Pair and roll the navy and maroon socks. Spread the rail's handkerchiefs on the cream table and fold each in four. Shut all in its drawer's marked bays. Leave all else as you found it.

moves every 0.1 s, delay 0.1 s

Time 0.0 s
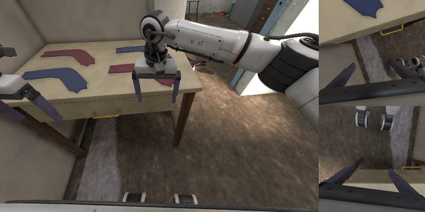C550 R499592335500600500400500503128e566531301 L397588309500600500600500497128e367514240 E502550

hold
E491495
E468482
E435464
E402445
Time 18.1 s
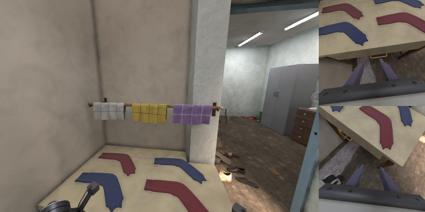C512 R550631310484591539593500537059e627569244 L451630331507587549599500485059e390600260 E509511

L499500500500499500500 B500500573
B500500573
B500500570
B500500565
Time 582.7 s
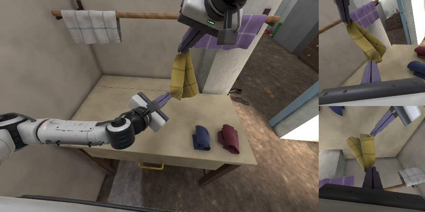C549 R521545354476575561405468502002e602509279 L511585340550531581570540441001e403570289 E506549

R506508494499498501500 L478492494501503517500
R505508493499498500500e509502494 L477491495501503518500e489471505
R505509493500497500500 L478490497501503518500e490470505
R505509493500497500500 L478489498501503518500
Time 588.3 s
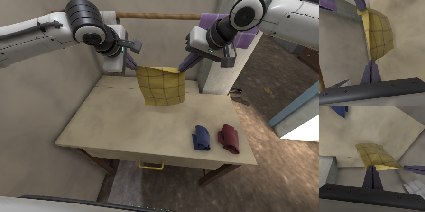C549 R524567361464581547407464491002e606523280 L476568366515574565491567426001e396529294 E506549

R504514531e485506511 L503514531
R504517529 L504517529
R503520522 L503520522e510505506
R502523514 L502522513
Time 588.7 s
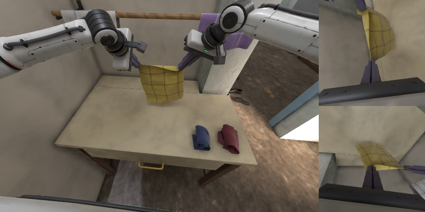C549 R526574374464581547407464491002e600526285 L477574379515574565491567426001e401532298 E506549

R501526505500501500500 L501525504500500500500
R500529499499501500500 L500531498499499501500
R500533495498500500500e501512501 L499534495498500501500
R500535493498500500500e502510499 L499534493498500500500
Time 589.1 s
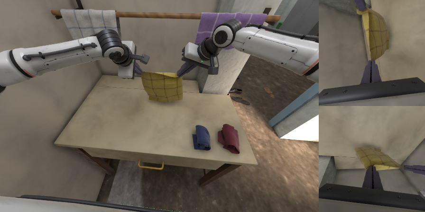C549 R526586376464581546407464492002e598532287 L478586381514575565491566425001e403536299 E506549

R499534490498500500500 L498533490497500500500
R498531487497500500500 L498532487497500500500
R498527483497500500500 L498528483497500500500
R498528478497500500500 L498528478497500501500
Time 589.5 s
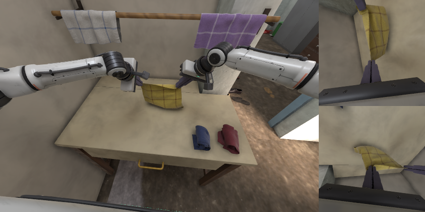C549 R525601371464583543407464493002e599537286 L477601376514577562491563423001e402542298 E506549

R498527477497500501500 L498527477497500501500
R498526476497500501500 L497526476497500500500
R498525476498500500500 L497525475497500500500
R497523476498500500500e506507495 L497523476
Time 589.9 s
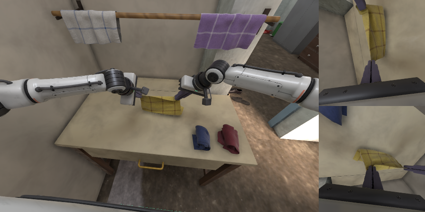C549 R525613361464584540407463495002e602542283 L476613366514580558491560420001e399547295 E506549

R498523475497500500500e506505495 L497522476498500501500
R498522476 L498522476497500501500
R497521476498500500500 L498521476
R497519475498500500500 L497520475498500500500
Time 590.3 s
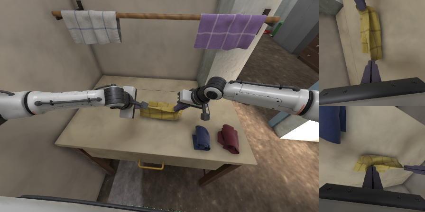C549 R523623350464585537407462496002e605546281 L475623355513582556491557418001e397552293 E506549

R498518475498500500500 L497519475
R498517476 L497517476498501500500
R497515477498500500500 L497515477
R497513476 L497513477498500500500e496504495
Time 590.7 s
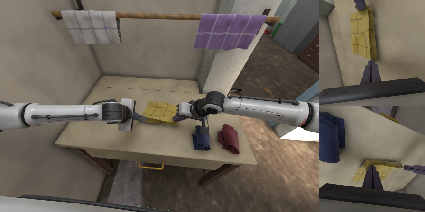C549 R522631339464586535407462497002e608550278 L473631344514583554490555417001e394556289 E506549

R498512477498500501500e505504495 L498512477498500500500e497503496
R498511477498500501500 L498511477498500501500
R498509479498500500500 L497510478498500501500
R498509480 L497508479498500500500
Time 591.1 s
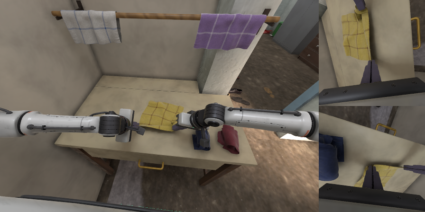C549 R521635329463587533408461498002e610553276 L472636334513584552490553416001e392558287 E506549

R498508480498499500500 L498508481498500500500
R498507481 L498507482498500500500
R498506483498500500500 L498506483498500500500
R498505485 L498504485
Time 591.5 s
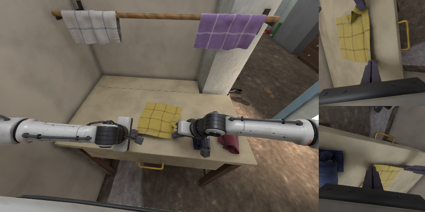C549 R520639320463588531408461498002e611556273 L471639325513586550490551415001e390560284 E506549

R499503492 L499503491
R500501497
hold
hold
hold
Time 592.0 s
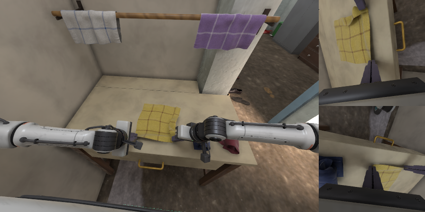C549 R520640317463588530408461499002e612557272 L471640322513586549490551414001e390562283 E506549

R500499501500500500507 L500499500500500500510
R501499500500500500517 L500498499500500500515
R501498500 L500498499
R501498499500500501526 L500498498499500501522
R500498499 L500498498
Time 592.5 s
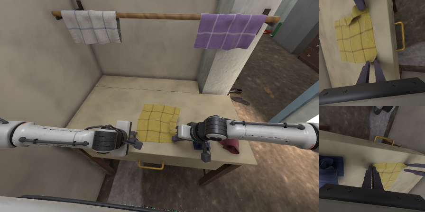C549 R520639317463588530408461499015e612557272 L470640322513586549490550414023e390561283 E506549

hold
R500499500
hold
hold
hold
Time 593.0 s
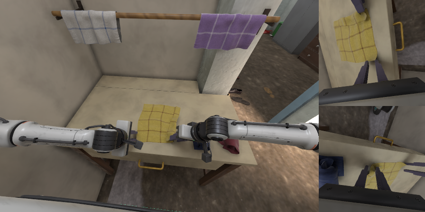C549 R520639317462588530408461499028e613556272 L471639321512587549490550414023e390561283 E506549

R503497499499500499500 L499496497499499500500
R507494498 L499492494498499500503
R510493498499500499500e506490498 L499490494498500500500
R510493498499499498500 L499490494498500500505
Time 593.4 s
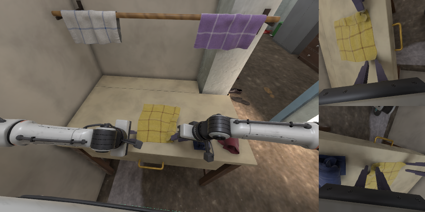C549 R522637316463588529408461499028e614555271 L470637320512587547490548413023e389560283 E506549

R509492497499499498500 L499490495497500500500
R509492497499499498503 L499490496497500500508
R508493498499497497500 L499492498497500500500
R506493499499493496506 L500494500496500501503
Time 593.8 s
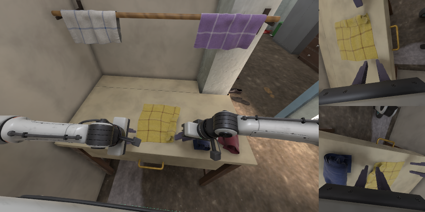C549 R526633315465590527407464498028e616551270 L470632318512589544490545411031e388558284 E506549

R505494500500489494500 L500496503495500501500e504491507
R505494502501486493503 L501496506494500501503
R505494504501485493500 L501496510493500501500
R506493506500484492504 L501496513493500502503
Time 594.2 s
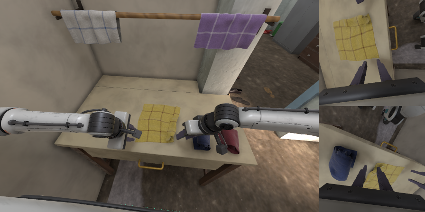C549 R529630316469593522406473481037e616546272 L470630320511593536490537408037e389554286 E506549

R506494507500484492500 L502496516494500502500
R506495508501484492503e491487510 L502497517493499501504
R506496510501483492500 L502497518493499501500
R506496511501483492504 L502498519494500502503
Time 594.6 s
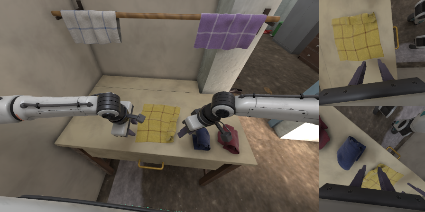C549 R531628319476596516411485458044e612541276 L471629327508596526490527404044e393552290 E506549

R506497510501483492500 L503499518494500502500
R505498510501483492500 L503499516494500501500
R504499510500482493500 L502500514495500501500
R503500509499482494500 L502501513496500501500
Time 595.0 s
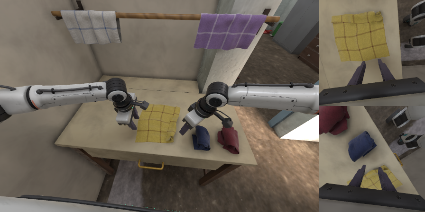C549 R534627324484598511424495435048e607538280 L472628334506598516489517402047e399550294 E506549

R501501510499483495500 L502501513496500501500
R501501510499483496500 L502502513496500502500
R501501510499483496500 L502502512497500502500
R501501511499484496500e487496508 L502503511497499501500
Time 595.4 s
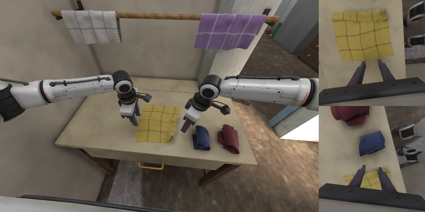C549 R534627328489599505443498418048e602538284 L473629340503599510489510401047e404550298 E506549

R501502511499484496500 L501504511497499501500
R500501511500485496500 L502504510497500501500
R499502510500486496500 L503503509497500501500
R499502510499487496500 L502504508497500501500
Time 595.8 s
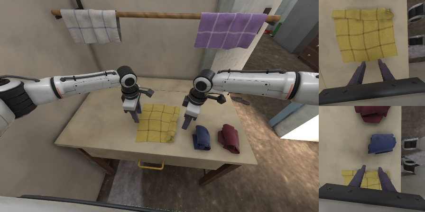C549 R535627333494600502465500407048e596537287 L474630345502600505489505401047e410551300 E506549

R499502510499488497500 L501505508e510498504
R499503509500489497500 L501505507498500500500
R499503508500490497500 L502504507498500500500
R500503507500492498500 L501504505498500501500
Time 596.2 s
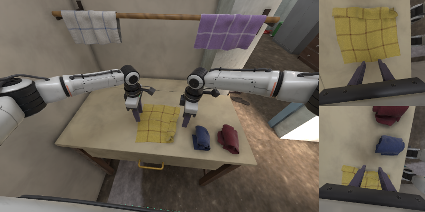C549 R534629337499600500482500402048e590538290 L474633348501600501489501401047e414551302 E506549

R500501504500495499500 L501502503
R500500501
hold
hold
R498500499500504500500
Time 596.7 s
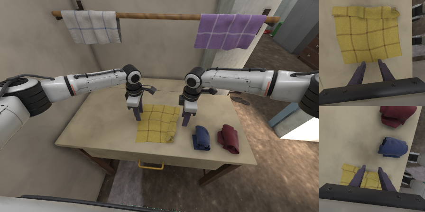C549 R534630338500600500488500401048e588539291 L475633349500600500489500401047e417552303 E506549

R497500496500508500503 L500501501
R496500494500510500500 L500502501
R496500494500511500504 L501502501
R495500494500513500500 L501502501
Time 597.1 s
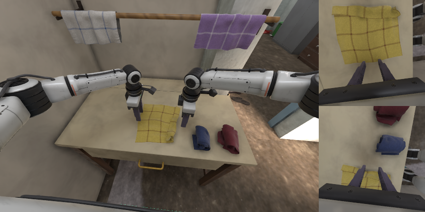C549 R533630337500600500479500402048e588539291 L475634349500600500489500401047e417552303 E506549

R494500494500514500500 L501503500
R493500493500515500500 L501503500
R494500493500515500505 L501503501
R494500493500516500500e498497501 L501503501
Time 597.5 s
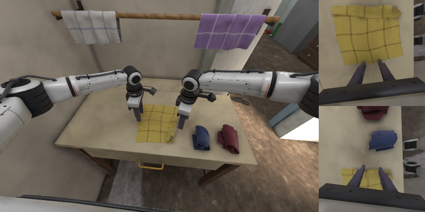C549 R530630334500600500458500409052e588539291 L475635349500600500489500401047e418553303 E506549

R493500492500517500500e498497501 L501503501
R493500492500517500500e498497501 L500503501
R493500492500518500505 L500504501
R493500493500519500500 L501504501
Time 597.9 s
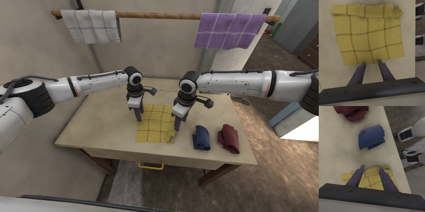C549 R527629331500600500437500422057e587537292 L475636350500600500489500401047e419553303 E506549

R493500494500518501500 L501504501
R493500493500518501500 L500504500
R493500493500519500505 L500504500
R492500493500518500500 L500504500
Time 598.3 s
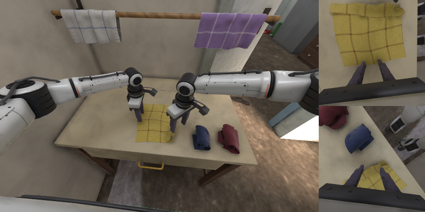C549 R524629328500600500418500443062e586537292 L476637350500600500489500401047e419554303 E506549

R492500494500518500500 L501505500
R493500494500518500500e494498502 L501505501
R493500494500517500500e494497502 L500504501
R494501495500516500500 L500503500501500500500
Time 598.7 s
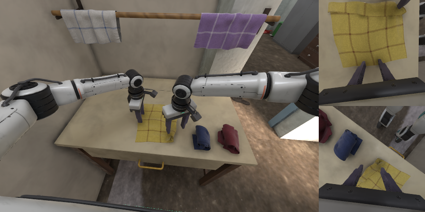C549 R521629325500600501405500469067e584538292 L476640350500600500489500401047e420555303 E506549

R494502495499514500503 L499504500
R494501496500513501500 L499503500
R494502496500513500500 L500504500
R495503497500512500500 L500504500
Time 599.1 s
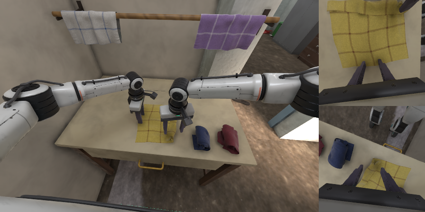C549 R518630323500600500401500488067e583538293 L476642351500600500489500401047e420556303 E506549

R495503498500510500500 L500503500
R496502498500509500500 L500503500
R497501498500508500500
R498501499 L500502500
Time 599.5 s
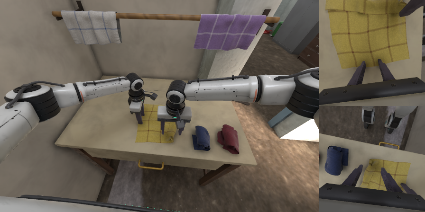C549 R516632321500600500400500508070e581540293 L476643351500600500489500401048e421557303 E506549

hold
hold
hold
R500507501
R501514502
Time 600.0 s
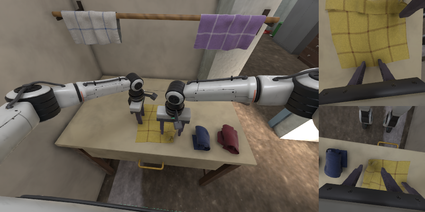C549 R515632321500600500401500511070e581540293 L476643351500600500489500401048e421557303 E506549

R501517503e497508500
R500516503e497506500
R500514502e497507500
R502512501e498507500
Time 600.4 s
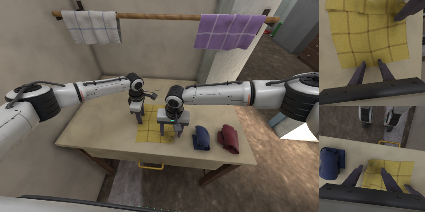C549 R516638322500600500401500511070e579543293 L476643351500600500489500401048e421557303 E506549

R503510500e501505499
R503507500500500501500e503502499
R505504500
R507501500
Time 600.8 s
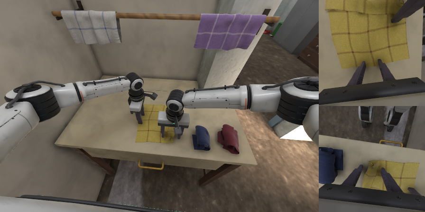C549 R517642322500600500401500511070e579545293 L476643351500600500489500401048e421557303 E506549

R508500500
R508500499
R508500499
R507499500
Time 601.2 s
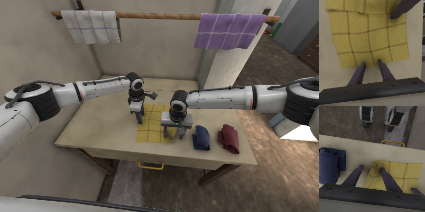C549 R520643322499600500401499511070e582545292 L476643351500600500489500401048e421557303 E506549

R505496500
R504493499
R504492500
R504493500
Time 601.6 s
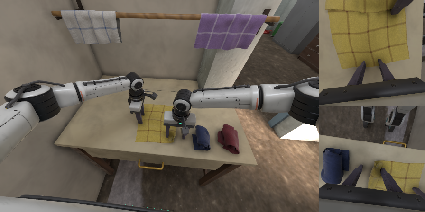C549 R522641322499600500401499511070e585543292 L476643351500600500489500401048e421557303 E506549

R505493499
R506493499
R507494500
R506496500
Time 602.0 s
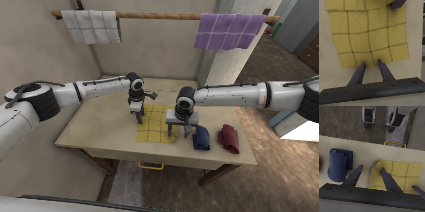C549 R525638321499600500401499511070e588541291 L476643351500600500489500401048e421557303 E506549

R507498500
R508499499
R507499499
R507500499
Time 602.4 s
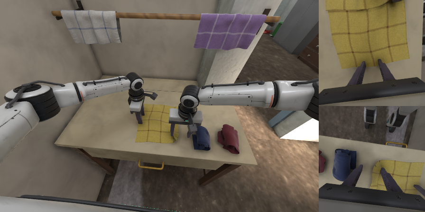C549 R528636321499600500401499511070e591541290 L476643351500600500489500401048e421557303 E506549

R507500500
R506500500
hold
hold
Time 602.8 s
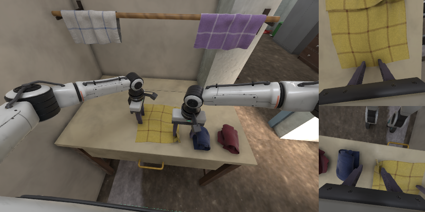C549 R531636321499600500401499511070e593540289 L476643351500600500489500401048e421557303 E506549

hold
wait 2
R499502502
R499504505
R499505506
